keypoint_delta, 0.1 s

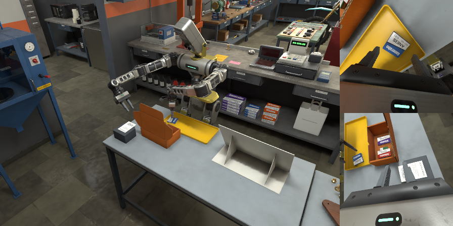R -310 881 1371, 54 72 -43, -62 0 -78, 34. L -6 1004 1486, 0 100 0, 4 0 100, 87. Base. Camera 1883, -2 56 83, 100 3 0

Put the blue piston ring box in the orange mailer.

R500500500 L501505500483500499519500501 B500500500
